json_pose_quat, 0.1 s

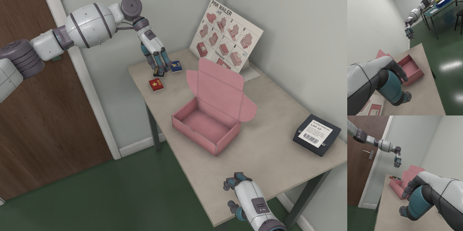R 704 -217 128, 11 55 -82, 50 68 53, 27, tips 21 34 153, 30 82 154, 6 82 154. L 861 349 213, 6 -7 -100, -8 99 -7, 34, tips 21 -30 153, 30 -85 155, 6 -85 154. Base. Camera 390 -424 864, 39 57 -72, 78 -62 -7
{"right": {"position": [0.704, -0.217, 0.128], "rotation": [0.026, -0.267, -0.917, -0.295], "gripper": 0.027, "thumb": [0.021, 0.034, 0.153], "index": [0.030, 0.082, 0.154], "middle": [0.006, 0.082, 0.154]}, "left": {"position": [0.861, 0.349, 0.213], "rotation": [0.028, -0.043, 0.998, -0.035], "gripper": 0.034, "thumb": [0.021, -0.030, 0.153], "index": [0.030, -0.085, 0.155], "middle": [0.006, -0.085, 0.154]}, "base": [0.000, 0.000, 0.000]}

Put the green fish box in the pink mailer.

{"right": {"middle": [0.006, 0.083, 0.155]}, "left": {"position": [0.860, 0.349, 0.213], "thumb": [0.021, -0.031, 0.153], "middle": [0.006, -0.085, 0.155]}, "base": [0.014, -0.001, 0.009]}
